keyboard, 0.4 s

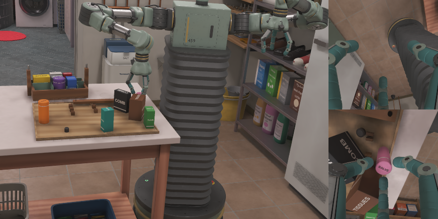R -57 674 1888, 0 100 0, 100 0 -3, 39, tips 0 -28 146, 24 14 146, -24 14 147. L 524 434 1910, 0 100 0, -91 0 -41, 92, tips 0 53 146, 47 -27 147, -46 -27 147. Base. Camera 1648, 3 37 93, 100 -8 0

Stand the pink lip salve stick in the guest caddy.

R> f4 x1 L> x1
